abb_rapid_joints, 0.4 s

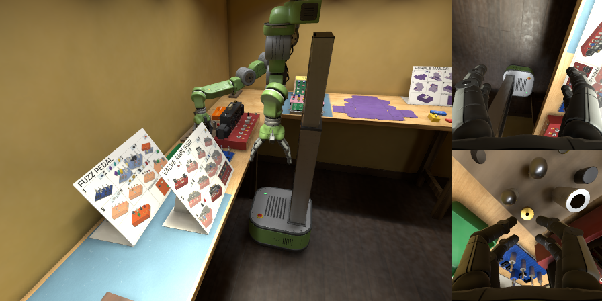R joints -42 43 13 30 150 103 -42, 498 196 60, -3 2 -100, -63 -78 0, 31, tips 18 -23 147, 18 23 147, -18 23 147, -18 -23 147. L joints 96 -29 89 54 117 152 -152, 45 574 203, 0 0 -100, 99 12 0, 126, tips 18 74 147, 18 -74 147, -18 -74 147, -18 74 147. Torso joints 837. Base. Camera -44 1382 722, 28 -81 -51, -95 -30 -4
T_ROB_R: MoveAbsJ [-42.2,42.6,12.7,29.8,150.0,103.3,-41.6], vmax, fine, tool0;
T_ROB_R: g_MoveTo 30.8;
T_ROB_R: Set_thumb [18.1,-23.4,146.5];
T_ROB_R: Set_index [18.4,23.4,146.6];
T_ROB_R: Set_middle [-18.4,23.4,146.5];
T_ROB_R: Set_ring [-18.4,-23.2,146.6];
T_ROB_L: MoveAbsJ [95.7,-28.8,89.0,54.1,117.1,151.5,-152.1], vmax, fine, tool0;
T_ROB_L: g_MoveTo 126.1;
T_ROB_L: Set_thumb [18.4,74.0,146.6];
T_ROB_L: Set_index [18.4,-74.1,146.5];
T_ROB_L: Set_middle [-18.4,-74.1,146.5];
T_ROB_L: Set_ring [-18.4,74.1,146.5];
Set_torso [836.8];
Set_base [0.0,0.0,0.0];

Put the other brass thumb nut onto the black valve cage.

T_ROB_R: MoveAbsJ [-41.9,45.5,8.0,27.8,152.0,97.8,-39.0], vmax, fine, tool0;
T_ROB_R: Set_index [18.4,23.5,146.5];
T_ROB_R: Set_middle [-18.4,23.2,146.5];
T_ROB_R: Set_ring [-18.4,-23.3,146.5];
